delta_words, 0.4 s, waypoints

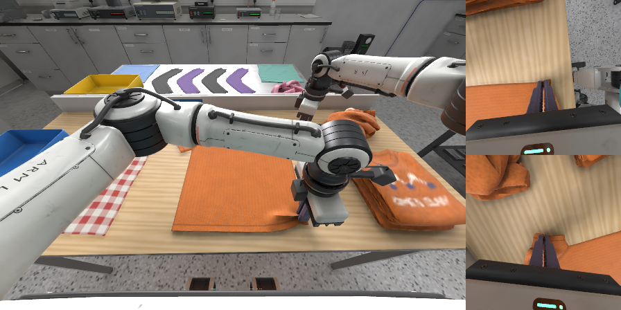R 256 414 466, 0 100 0, -50 0 -87, 4. L 186 413 153, 14 99 0, 1 0 -100, 5. Base. Head 0 49. Camera 428, 0 75 66, 100 0 0

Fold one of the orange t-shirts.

R left 3 up 11 near 3 tipaway 1 ccw 2 open 1 L left 3 up 4 away 2 tipright 1 E501500
